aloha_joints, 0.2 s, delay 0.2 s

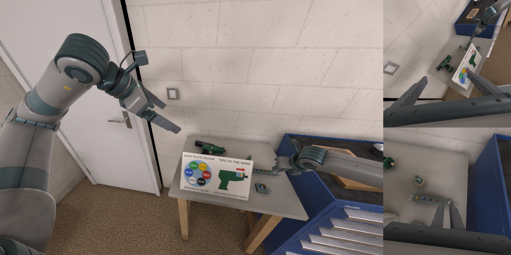R joints 89 50 -106 104 -122 55 59, 712 -281 65, 49 7 -87, 14 -99 0, 15. L joints 90 58 -44 138 -89 94 30, 501 224 419, 60 -32 -73, -67 -70 -25, 128. Torso joints 741. Base. Camera 140 26 637, 80 25 -55, 30 -96 0
[1.576, 1.019, -0.771, 2.410, -1.559, 1.638, 0.515, 1.00, 1.549, 0.866, -1.859, 1.817, -2.130, 0.958, 1.036, 0.12, 0.741, 0.000, 0.000, 0.000]

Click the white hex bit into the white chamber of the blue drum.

[1.577, 1.020, -0.770, 2.411, -1.557, 1.638, 0.516, 1.00, 1.529, 0.811, -1.880, 1.678, -2.058, 0.901, 0.951, 0.12, 0.741, 0.000, 0.000, 0.000]
